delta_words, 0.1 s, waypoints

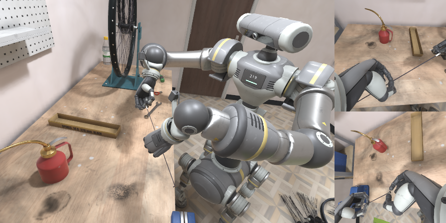R -26 319 511, 37 33 -87, -61 79 4, 4, tips 14 27 90, 15 52 92, 5 36 62, -8 34 55, -18 33 50. L 23 368 398, 20 74 64, 86 -45 25, 0, tips 15 -33 91, 16 -43 92, 6 -37 57, -8 -34 51, -18 -34 47. Camera 1413, 7 54 84, 99 -13 0

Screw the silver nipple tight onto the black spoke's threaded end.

R left 2 near 1 tipnear 13 ccw 13 tipleft 33 open 1t500500500i500500500m500500500l500500500 L left 1 tipaway 0t500497499i501503498r500500500l500500500
